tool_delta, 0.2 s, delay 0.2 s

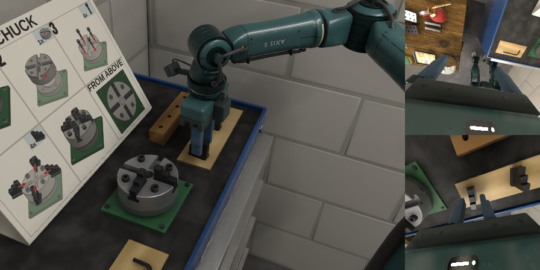R 28 511 611, 0 100 0, 46 0 89, 34. L -169 266 88, 0 100 0, 38 0 92, 110. Base. Camera 552, 4 63 78, 100 -6 0

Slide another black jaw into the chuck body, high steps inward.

R500500500500500500466 L500500500
